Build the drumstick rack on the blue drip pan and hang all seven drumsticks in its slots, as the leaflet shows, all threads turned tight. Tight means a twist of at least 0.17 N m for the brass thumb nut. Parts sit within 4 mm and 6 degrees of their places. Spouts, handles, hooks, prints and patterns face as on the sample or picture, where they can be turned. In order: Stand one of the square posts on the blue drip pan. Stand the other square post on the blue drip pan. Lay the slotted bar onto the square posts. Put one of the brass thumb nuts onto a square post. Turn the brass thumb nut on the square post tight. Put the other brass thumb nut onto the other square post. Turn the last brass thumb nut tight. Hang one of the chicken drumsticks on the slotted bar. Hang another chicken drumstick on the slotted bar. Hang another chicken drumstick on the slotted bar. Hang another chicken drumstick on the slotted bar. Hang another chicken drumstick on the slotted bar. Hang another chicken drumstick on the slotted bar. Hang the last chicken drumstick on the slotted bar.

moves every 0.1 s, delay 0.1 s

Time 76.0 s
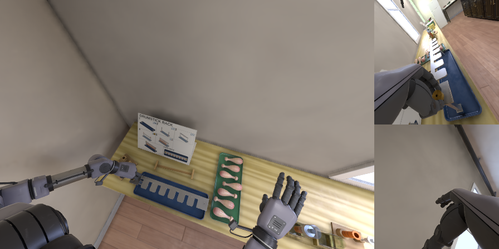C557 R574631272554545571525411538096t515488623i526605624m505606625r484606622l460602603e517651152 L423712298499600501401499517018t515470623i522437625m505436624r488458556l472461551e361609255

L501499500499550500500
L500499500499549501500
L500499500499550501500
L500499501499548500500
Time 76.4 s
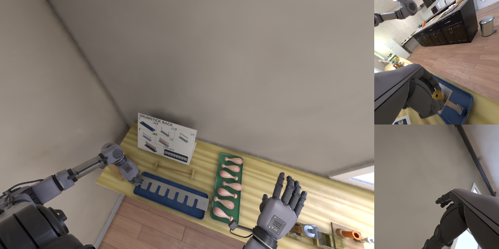C557 R574631272554545571525411538096t515488623i526605624m505606625r484606622l460602603e517651152 L423712298500600501439500579018t515470623i522437625m505436624r488458556l472461551e372624258

L501499501499539501500
L500498500499529501500
L500498500500515501500
L500499500500505501500
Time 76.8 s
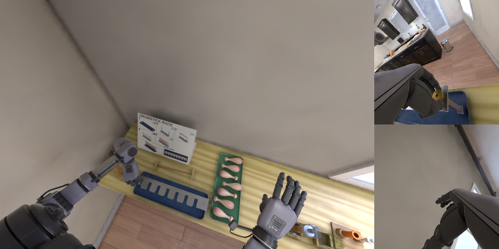C557 R574631272554545571525411538096t515488623i526605624m505606625r484606622l460602603e517651152 L423712298501600500486500599018t514470623i522437625m505436625r488458556l472461551e387639256

L500499500t503474490i499514495m500513495r500499499l500499500
Lt502479493i499511496m500510496
hold
hold
hold
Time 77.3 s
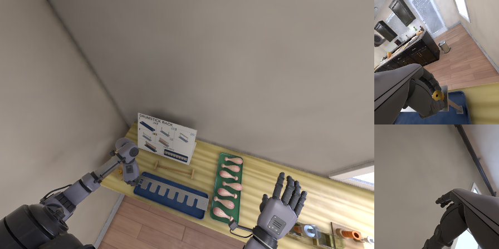C557 R574631272553545571525411538096t515488623i526605624m505606625r484606622l460602603e517651152 L423712298500600500488500599019t514470624i522437625m505436625r488457556l472460551e389640256

L500498501
hold
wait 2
L500499500500499500500t502485496i499507498m500507498
L500499500500498500500t500497499i500502499m500502499
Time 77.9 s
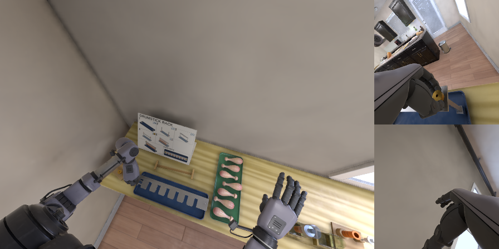C557 R574631272553545571525411538096t515488623i526605624m505606625r484606622l460602603e517651152 L423712298500600500488500599019t514470624i522437625m505436625r488457555l472460551e389640256

L499499500500495500500t500501500i500499500m500499500
L500499500500490500500
L500499500500478500500i500499500m500499500
L500500500500466500500t501500500i500499500m500499500
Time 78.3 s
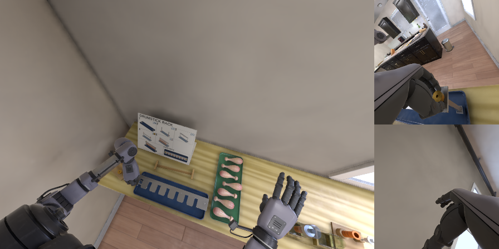C557 R574631272553545571525411538096t515488623i526605624m505606625r484606622l460602603e517651152 L423712298500600500475500597023t514473624i522435625m505434625r488457555l472460551e384636257

L499500500500455500500t500503500i500496500m500497500
L500500499500449499500i500496500m500497500
L499500499500446499500i500497500
L499500500500446500500t501501500i500499500r500502504l500502504
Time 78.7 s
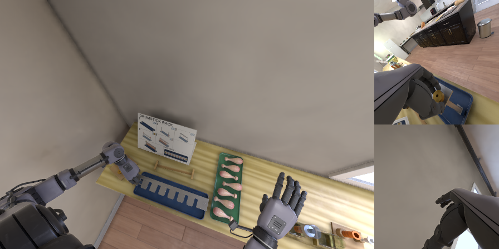C557 R574631272553545571525411538096t515488623i526605624m505606625r484606622l460602603e517651152 L423712298499600500425500567028t514475624i522432625m505432625r488457555l472460551e371623258

L500500500501448500500m500499500r500503506l500501504
L500501500501452500500r500502507l500501504
L500500500501459499500i500499501r500501506l500501505
L501499500501467499500r500500505
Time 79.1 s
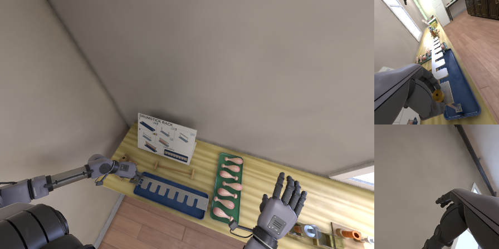C557 R574631272553545571525411538096t515488623i526605624m505606625r484606622l460602603e517651152 L423712298498600499400498495030t515476624i522431625m505431625r489460561l473461555e361609254

L501500500501471499500
L500500499501472500500l500500502
L500500499501469500500
L500501500501465500500
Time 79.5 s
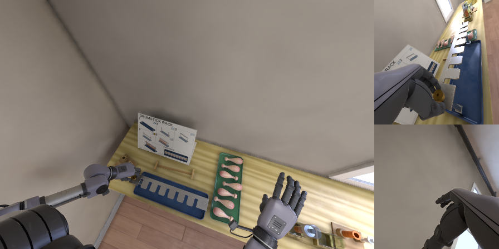C557 R574631272553545571525411538096t515488623i526605624m505606625r484606622l460602603e517651152 L423711298500600499413499451031t515476624i523430626m505430625r489460566l473462559e362612239

L501501500501461501500
L501501500501456501500
L500501499501453501500
L500500500501449501500
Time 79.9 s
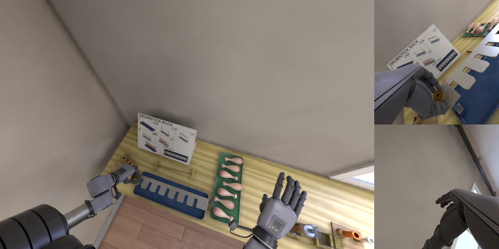C557 R574631272554545571525411538096t515488623i526605624m505606625r484606622l460602603e517651152 L423712298500600499454499411031t515476624i523430626m505430625r489460566l473462560e372623220

L501500501501447501500
L501500501501446501500
L500500500500446501500
L500500500500444501500
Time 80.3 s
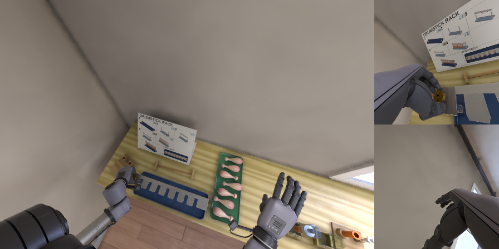C557 R574631272554545571525411538096t515488623i526605624m505606625r484606622l460602603e517651152 L423712298501600499530499405031t515476624i523430626m505430625r489460566l473462560e392636208

L501500500500445501500
L501500499499446501500
L500500499499446502500
L500499500499451502500
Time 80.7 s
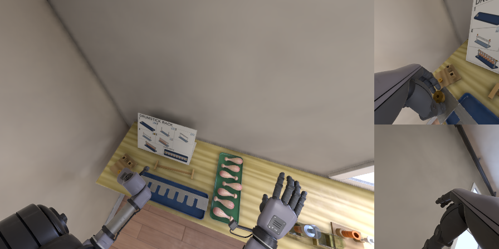C557 R574631272554545571525411538096t515488623i526605624m505606625r484606622l460602603e517651152 L423712298502600500590499457031t515476624i523430626m505430625r489460566l473462560e412648214

L501499500499461501500
L500499500499475501500
hold
L500500499499498500500
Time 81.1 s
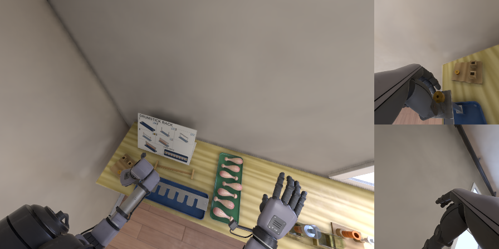C557 R574631272554545571525411538096t515488623i526605624m505606625r484606622l460602603e517651152 L423711298500600501599500514031t515476624i523430626m505430625r489460566l473462560e417653227

hold
Li500502500m500501500
L501501500499501500500t500497501i499506500m500504500
Lt500496501i499507500m500505500
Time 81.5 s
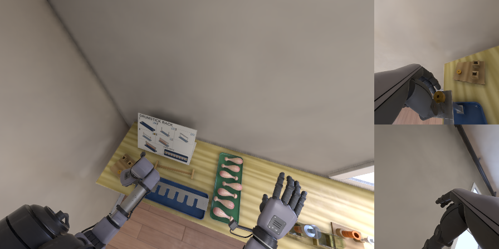C557 R574631272553545571525411538096t515488623i526605624m505606625r484606622l460602603e517651152 L423711298500600500599500516031t515476624i523430626m505430625r489460566l473462560e417653227

L501501500500502500500t500496500i499507499m500505500
L500500499500503500500t500494500i500502500m500505500
L500500499500506500500t501490497i500505498m500503498r500500499l500500499
L500500500500511500500t502479493i499511496m500507496r500500497l500500497
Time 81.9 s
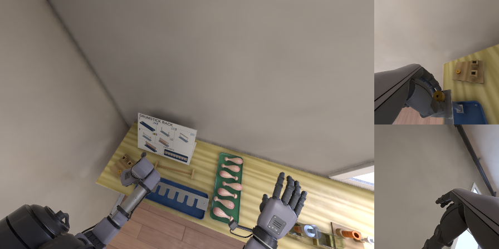C557 R574631272553545571525411538096t515488623i526605624m505606625r484606622l460602603e517651152 L423712298500600499599500513023t515473625i522436626m505436626r489460566l473462560e418653227

L500500500500521500500t502475491i499514495m500510495
L500500500500531500500r500500497
L499500499500540500500t502474490i499516495m500512495r500500497l500500498
L499500499501546500500t503470488i499517494m500514494l500500498
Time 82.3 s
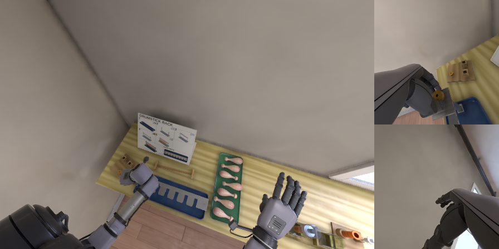C557 R574631272553545571525411538096t515488623i526605624m505606625r484606622l460602603e517651152 L423712298500600499598500482019t515470624i522436625m505436625r489460563l473462557e416651220

L499500499501548499500t503467485i498519493m500515493r500500497l500500498
L500500500500549499500r500499497l500500498
L500499500500550499500t503468486l500499498
L500499500501550499500t504469487r500499497l500499498
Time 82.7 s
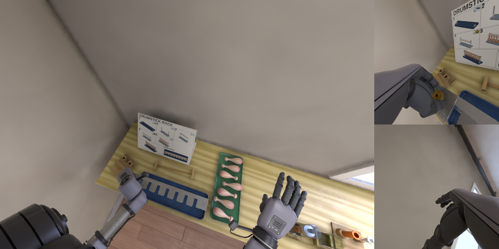C557 R574631272553545571525411538096t515488623i526605624m505606625r484606622l460602603e517651152 L423712298499600499563499422018t515470624i522437625m505436624r488459559l473462555e404643208

L499500500501549499500t503470488i499517494m500514494l500499498
L499500499500550499500t503472489m500513495r500499498l500499498
L499499499499549499500t503474490i499515495m500512495
L499499500499550499500t503475491m500511495r500499499l500499499
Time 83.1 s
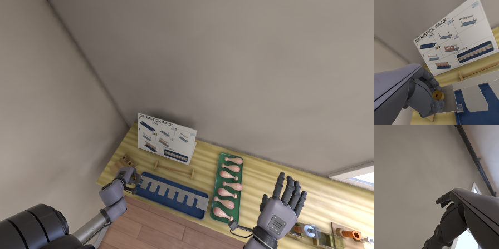C557 R574631272553545571525411538096t515488623i526605624m505606625r484606622l460602603e517651152 L423712298499600499484499401018t515470624i522437625m505436625r488458556l472460552e378627214

L500500500500546499500t502476491i499514495
L500499500500542499500t502477492m500511496
L500499500500540499500m500510496
L499500500499538499500t502476491m500511496
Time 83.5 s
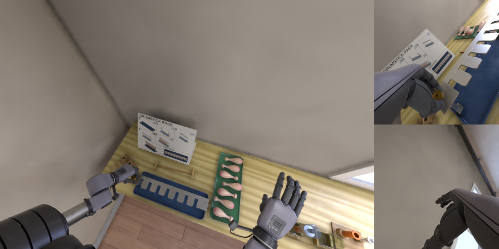C557 R574631272553545571525411538096t515488623i526605624m505606625r484606622l460602603e517651152 L423712298499600500431499428019t515470624i522437625m505436624r488457555l472460551e367619226

L499500500499539500500
L500500500499540500500t502474490i499515495m500511495
L500499500499542500500t503473489m500512494
L500499500499543499500t503472488i499516494m500513494
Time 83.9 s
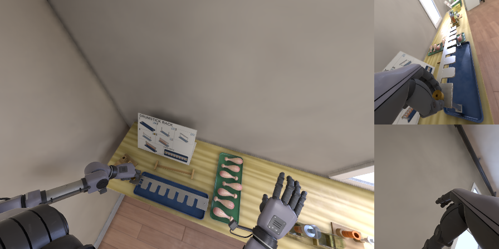C557 R574631272554545571525411538096t515488623i526605624m505606625r484606622l460602603e517651152 L423712298499600501402499478019t515470624i522437625m505436625r488457555l472460551e360610248

L501499500498546499500
L501498500498550500500t503471488i499517494
L501499500499551500500t504469487i499518494m500514494
L500499500499550500500t504468487
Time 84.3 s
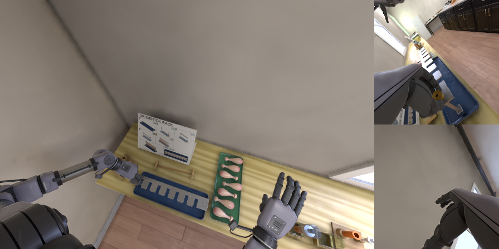C557 R574631272554545571525411538096t515488623i526605624m505606625r484606622l460602603e517651152 L423712298500600500410500545018t515470624i522437625m505436624r488457555l472460551e366616258

L500498500499549500500t504469487
L500499500499546500500t503470488i499517494
L501499501499539501500t503472489i499516494m500512495
L501498501500527501500t503474490i499515494
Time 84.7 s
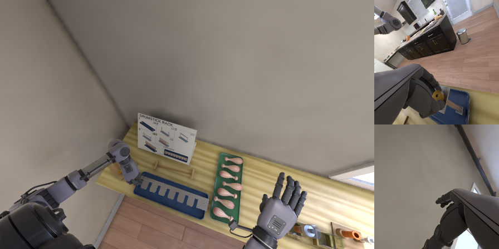C557 R574631272554545571525411538096t515488623i526605624m505606625r484606622l460602603e517651152 L423712298501600500463500593018t515470624i522437626m505436624r488457555l472460551e381634257

L500498500500513501500t503475491i499514495m500511496
Lt503476491
L500499500499501500500t502481494i499511496m500508497
Lt502484495i499510497m500507497
